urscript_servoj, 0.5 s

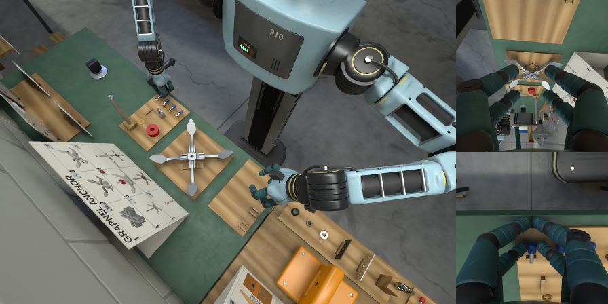R joints 60 98 -110 131 -125 51 136, 236 -366 15, 0 0 -100, 2 100 0, 0, tips 19 -7 131, 19 8 131, -19 14 132, -19 -13 131. L joints 64 85 -65 129 -73 71 44, 369 217 238, 3 -46 -89, 100 7 0, 30, tips 18 23 131, 19 -23 131, -19 -24 131, -19 23 131. Torso joints 760. Base. Camera 561 230 843, -31 -22 -92, -63 77 3
servoj([1.0410, 1.7046, -1.9137, 2.2841, -2.1769, 0.8988, 2.3717]) # right
rq_move(255) # right
set_thumb([0.019, -0.007, 0.131]) # right
set_index([0.019, 0.008, 0.131]) # right
set_middle([-0.019, 0.014, 0.132]) # right
set_ring([-0.019, -0.013, 0.131]) # right
servoj([1.1188, 1.4831, -1.1291, 2.2487, -1.2683, 1.2389, 0.7678]) # left
rq_move(187) # left
set_thumb([0.018, 0.023, 0.131]) # left
set_index([0.019, -0.023, 0.131]) # left
set_middle([-0.019, -0.024, 0.131]) # left
set_ring([-0.019, 0.023, 0.131]) # left
set_torso([0.760])
set_base([0.000, 0.000, 0.0000])

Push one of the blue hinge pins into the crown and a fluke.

servoj([1.0399, 1.7014, -1.9150, 2.2810, -2.1787, 0.8999, 2.3744]) # right
set_thumb([0.019, 0.000, 0.127]) # right
set_index([0.019, -0.005, 0.125]) # right
set_middle([-0.019, -0.002, 0.125]) # right
set_ring([-0.019, 0.001, 0.125]) # right
servoj([1.1192, 1.4835, -1.1287, 2.2497, -1.2683, 1.2391, 0.7687]) # left
set_base([0.000, 0.000, -0.0001])
